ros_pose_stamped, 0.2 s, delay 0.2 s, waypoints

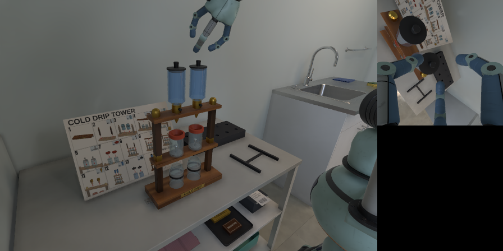R 417 300 536, 61 13 -78, 57 -76 31, 62, tips 0 -40 147, 33 19 147, -33 20 147. Base. Camera -106 705 568, 74 -52 -42, -57 -82 3
pose: {position: {x: 0.4166, y: 0.3004, z: 0.5359}, orientation: {x: 0.880, y: 0.342, z: 0.325, w: 0.052}}
gripper: {position: 0.0617}
thumb: {thumb_x: 0.0000, thumb_y: -0.0399, thumb_z: 0.1468}
index: {index_x: 0.0331, index_y: 0.0190, index_z: 0.1468}
middle: {middle_x: -0.0332, middle_y: 0.0195, middle_z: 0.1467}
base: {forward: 0.0000, left: 0.0000, turn_left: 0.000}

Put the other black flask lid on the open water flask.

pose: {position: {x: 0.3775, y: 0.3076, z: 0.5508}, orientation: {x: 0.821, y: 0.466, z: 0.330, w: 0.005}}
gripper: {position: 0.0697}
thumb: {thumb_x: 0.0000, thumb_y: -0.0432, thumb_z: 0.1465}
index: {index_x: 0.0370, index_y: 0.0212, index_z: 0.1465}
middle: {middle_x: -0.0372, middle_y: 0.0220, middle_z: 0.1464}
base: {forward: 0.0000, left: 0.0004, turn_left: 0.000}
